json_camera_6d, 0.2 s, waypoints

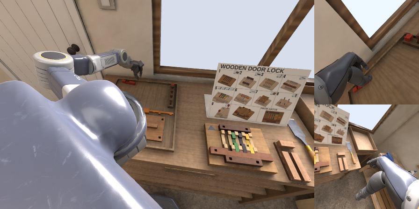R 543 186 252, 0 65 76, 81 -45 38, 96, tips 15 -12 123, 21 106 124, 4 106 125, -13 107 122, -28 104 102. L -114 -179 866, 5 62 78, -40 73 -56, 9, tips 15 -30 125, 15 -65 126, 6 -43 74, -10 -40 66, -21 -39 59. Base. Head 54 49. Camera 644, 0 -65 -76
{"right": {"position": [0.543, 0.186, 0.252], "rotation": [-0.590, -0.613, 0.525, 0.808, -0.449, 0.383], "gripper": 0.096, "thumb": [0.015, -0.012, 0.123], "index": [0.021, 0.106, 0.124], "middle": [0.004, 0.106, 0.125], "ring": [-0.013, 0.107, 0.122], "little": [-0.028, 0.104, 0.102]}, "left": {"position": [-0.114, -0.179, 0.866], "rotation": [0.917, 0.284, -0.281, -0.397, 0.730, -0.557], "gripper": 0.009, "thumb": [0.015, -0.030, 0.125], "index": [0.015, -0.065, 0.126], "middle": [0.006, -0.043, 0.074], "ring": [-0.010, -0.040, 0.066], "little": [-0.021, -0.039, 0.059]}, "base": [0.000, 0.000, 0.000], "head": [0.940, 0.863]}

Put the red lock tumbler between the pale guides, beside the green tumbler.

{"right": {"position": [0.543, 0.187, 0.253], "rotation": [-0.590, -0.614, 0.525, 0.808, -0.449, 0.382], "gripper": 0.096, "thumb": [0.015, -0.012, 0.123], "index": [0.021, 0.106, 0.124], "middle": [0.004, 0.106, 0.125], "ring": [-0.013, 0.107, 0.122], "little": [-0.028, 0.104, 0.102]}, "left": {"position": [-0.164, -0.191, 0.889], "rotation": [0.921, 0.282, -0.267, -0.387, 0.734, -0.558], "gripper": 0.009, "thumb": [0.015, -0.030, 0.125], "index": [0.015, -0.065, 0.126], "middle": [0.006, -0.043, 0.074], "ring": [-0.010, -0.040, 0.066], "little": [-0.021, -0.039, 0.059]}, "base": [0.000, 0.000, 0.000], "head": [0.937, 0.863]}
